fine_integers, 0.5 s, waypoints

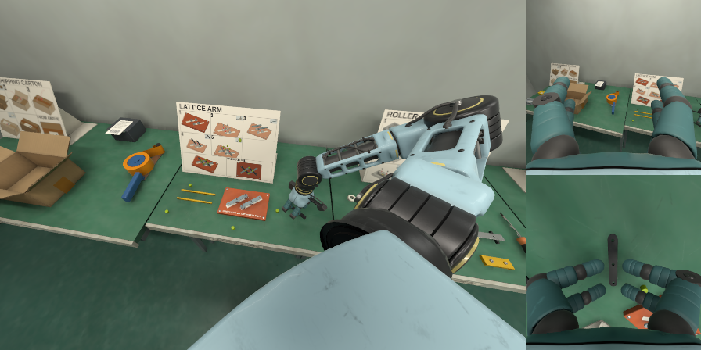R 282 -351 22, 0 0 -100, -11 99 0, 19, tips 19 -18 109, 19 18 109, -19 17 109, -19 -18 109. L 377 375 540, 84 -55 -7, -55 -84 -1, 112, tips 19 66 131, 19 -66 131, -19 -66 131, -19 66 131. Base. Head -38 51. Camera 111 -47 628, 49 -39 -78, -62 -78 0
28212,-35104,2238,-1715,31345,59,1939,1858,-1774,10908,1857,1785,10887,-1857,1750,10913,-1857,-1777,10938,37692,37488,53998,19676,-5983,18386,11170,1857,6612,13103,1857,-6616,13100,-1857,-6615,13100,-1857,6615,13100,0,0,0,-6702,8924

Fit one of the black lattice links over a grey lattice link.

28206,-35182,-441,-1734,31344,51,2425,1858,-2074,10908,1857,1985,10887,-1857,2050,10913,-1857,-1977,10938,37681,37501,53998,19667,-5986,18400,11170,1857,6612,13103,1857,-6616,13100,-1857,-6616,13100,-1857,6616,13100,-4,-1,1,-6694,8926
